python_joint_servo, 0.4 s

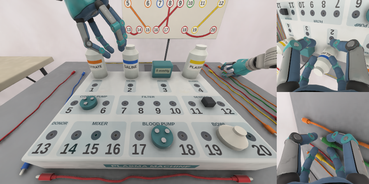R joints 68 51 -123 42 47 8 -53, 662 -527 781, 73 -1 -68, -48 70 -53, 30, tips 0 -23 123, 19 0 122, 0 21 122, -23 0 123. L joints 85 51 -77 110 -80 59 -152, 417 62 982, -1 -44 -90, -71 64 -31, 42, tips 0 28 123, 27 0 123, 0 -27 123, -27 0 123. Torso joints 452. Base. Head 0 41. Camera 160 1 1053, 75 0 -66, 0 -100 0
right.servo_j([1.183, 0.885, -2.143, 0.725, 0.825, 0.145, -0.932])
right.gripper.move(0.030)
right.move_thumb(0.000, -0.023, 0.123)
right.move_index(0.019, 0.000, 0.122)
right.move_middle(0.000, 0.021, 0.122)
right.move_ring(-0.023, 0.000, 0.123)
left.servo_j([1.478, 0.887, -1.352, 1.916, -1.400, 1.023, -2.652])
left.gripper.move(0.042)
left.move_thumb(0.000, 0.028, 0.123)
left.move_index(0.027, 0.000, 0.123)
left.move_middle(0.000, -0.027, 0.123)
left.move_ring(-0.027, 0.000, 0.123)
torso.move(0.452)
base.move(0.000, 0.000, 0.000)
head.move(0.001, 0.716)

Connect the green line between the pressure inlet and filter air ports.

right.servo_j([1.175, 0.876, -2.146, 0.707, 0.825, 0.154, -0.929])
right.gripper.move(0.019)
right.move_thumb(0.000, -0.016, 0.123)
right.move_index(0.014, 0.000, 0.123)
right.move_middle(0.000, 0.015, 0.123)
right.move_ring(-0.015, 0.000, 0.124)
left.servo_j([1.477, 0.886, -1.351, 1.912, -1.398, 1.024, -2.656])
left.move_thumb(0.000, 0.027, 0.123)
left.move_index(0.028, 0.000, 0.123)
left.move_middle(0.000, -0.028, 0.123)
left.move_ring(-0.028, 0.000, 0.123)
